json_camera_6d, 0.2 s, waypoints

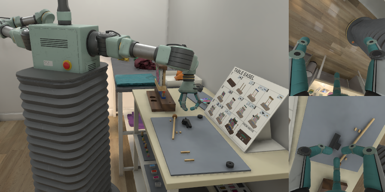R 220 73 1259, -2 100 9, -100 -2 0, 25, tips 0 -20 132, 18 10 133, -18 10 133. L -613 -270 1610, -2 95 33, 94 13 -30, 142, tips 0 82 146, 72 -41 146, -72 -41 146. Base. Camera 571, 2 -94 -33
{"right": {"position": [0.220, 0.073, 1.259], "rotation": [-0.003, 0.094, -0.996, -1.000, -0.018, 0.001], "gripper": 0.025, "thumb": [0.000, -0.020, 0.132], "index": [0.018, 0.010, 0.133], "middle": [-0.018, 0.010, 0.133]}, "left": {"position": [-0.613, -0.270, 1.610], "rotation": [0.327, -0.301, 0.896, 0.945, 0.126, -0.303], "gripper": 0.142, "thumb": [0.000, 0.082, 0.146], "index": [0.072, -0.041, 0.146], "middle": [-0.072, -0.041, 0.146]}, "base": [0.000, 0.000, 0.000]}

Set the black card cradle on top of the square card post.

{"right": {"position": [0.220, 0.074, 1.260], "rotation": [-0.003, 0.094, -0.996, -1.000, -0.017, 0.001], "gripper": 0.027, "thumb": [0.000, -0.021, 0.134], "index": [0.019, 0.011, 0.134], "middle": [-0.019, 0.010, 0.134]}, "left": {"position": [-0.613, -0.270, 1.611], "rotation": [0.327, -0.300, 0.896, 0.945, 0.125, -0.303], "gripper": 0.142, "thumb": [0.000, 0.083, 0.147], "index": [0.071, -0.041, 0.146], "middle": [-0.072, -0.041, 0.146]}, "base": [0.000, 0.000, 0.000]}
